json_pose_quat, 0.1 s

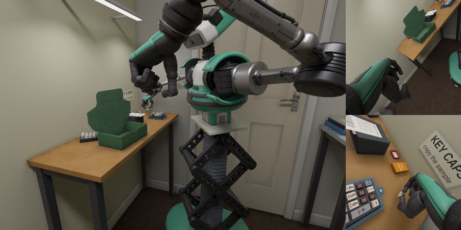R 295 -648 55, 0 -1 -100, 99 11 0, 4, tips 18 33 107, 18 58 108, 6 44 65, -9 40 58, -21 40 53. L 329 438 326, 1 0 -100, -65 76 -1, 16, tips 17 -25 107, 17 -69 108, 7 -43 74, -10 -40 66, -21 -39 60. Base. Camera 372 829 392, -19 -95 -26, -98 20 0
{"right": {"position": [0.295, -0.648, 0.055], "rotation": [0.005, 0.666, 0.746, -0.004], "gripper": 0.004, "thumb": [0.018, 0.033, 0.107], "index": [0.018, 0.058, 0.108], "middle": [0.006, 0.044, 0.065], "ring": [-0.009, 0.040, 0.058], "little": [-0.021, 0.040, 0.053]}, "left": {"position": [0.329, 0.438, 0.326], "rotation": [0.006, -0.345, 0.938, -0.001], "gripper": 0.016, "thumb": [0.017, -0.025, 0.107], "index": [0.017, -0.069, 0.108], "middle": [0.007, -0.043, 0.074], "ring": [-0.010, -0.040, 0.066], "little": [-0.021, -0.039, 0.060]}, "base": [0.000, 0.000, 0.000]}

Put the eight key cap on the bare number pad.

{"right": {"position": [0.275, -0.612, 0.055], "rotation": [0.002, 0.520, 0.854, 0.002], "gripper": 0.000, "thumb": [0.018, 0.038, 0.103], "index": [0.019, 0.052, 0.104], "middle": [0.006, 0.044, 0.064], "ring": [-0.010, 0.041, 0.057], "little": [-0.021, 0.042, 0.052]}, "left": {"index": [0.016, -0.070, 0.107], "little": [-0.022, -0.040, 0.059]}}
